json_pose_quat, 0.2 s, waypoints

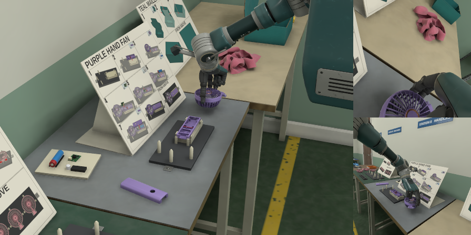R 489 -511 65, 0 1 -100, 2 -100 -1, 83, tips 15 -3 124, 24 95 125, 6 96 126, -10 41 57, -21 40 52. Base. Camera -3 941 783, 34 -82 -47, -92 -39 1
{"arm": {"position": [0.489, -0.511, 0.065], "rotation": [0.004, -1.000, -0.011, -0.002], "gripper": 0.083, "thumb": [0.015, -0.003, 0.124], "index": [0.024, 0.095, 0.125], "middle": [0.006, 0.096, 0.126], "ring": [-0.010, 0.041, 0.057], "little": [-0.021, 0.040, 0.052]}, "base": [0.000, 0.000, 0.000]}

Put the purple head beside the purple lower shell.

{"arm": {"position": [0.486, -0.471, 0.086], "rotation": [0.005, -0.998, -0.063, -0.001], "gripper": 0.069, "thumb": [0.016, 0.015, 0.126], "index": [0.023, 0.085, 0.126], "middle": [0.006, 0.086, 0.125], "little": [-0.021, 0.041, 0.051]}}
